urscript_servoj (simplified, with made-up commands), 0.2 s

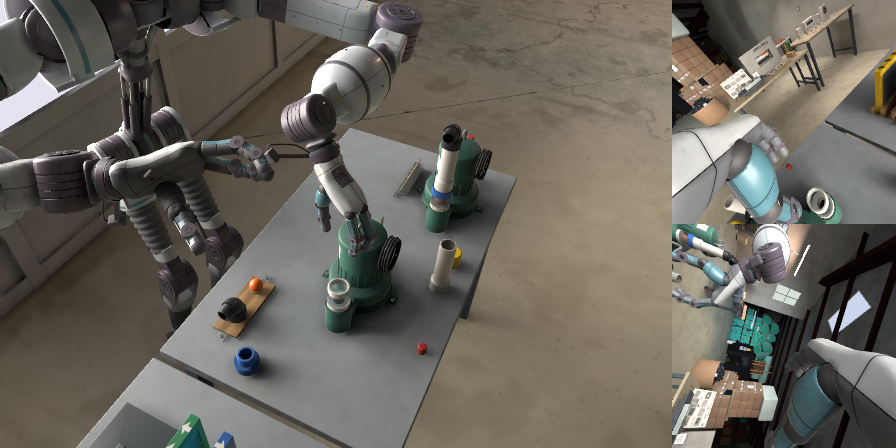R joints 51 83 -31 127 -33 -5 52, 689 -306 593, 99 3 -12, 2 92 38, 119, tips 21 -14 152, 30 130 154, 6 130 154. L joints 96 32 -86 115 43 -83 79, 673 -27 306, 1 -1 -100, -100 8 -1, 69, tips 21 -13 153, 33 -103 154, 9 -103 154. Torso joints 515. Base. Camera 1171 -657 1125, -45 55 -70, 77 64 1
right: servoj([0.8902, 1.4528, -0.5444, 2.2142, -0.5738, -0.0933, 0.9001])
right: rq_move(0)
right: set_thumb([0.021, -0.014, 0.152])
right: set_index([0.030, 0.130, 0.154])
right: set_middle([0.006, 0.130, 0.154])
left: servoj([1.6685, 0.5666, -1.4973, 1.9992, 0.7525, -1.4516, 1.3709])
left: rq_move(106)
left: set_thumb([0.021, -0.013, 0.153])
left: set_index([0.033, -0.103, 0.154])
left: set_middle([0.009, -0.103, 0.154])
set_torso([0.515])
set_base([0.000, 0.000, 0.0000])

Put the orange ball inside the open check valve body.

right: servoj([0.9480, 1.3675, -0.6223, 2.2298, -0.4764, -0.3270, 1.1609])
right: set_middle([0.006, 0.130, 0.155])
left: servoj([1.6714, 0.5671, -1.4953, 2.0008, 0.7537, -1.4530, 1.3706])
left: rq_move(105)
set_torso([0.514])
set_base([0.000, 0.000, 0.0001])
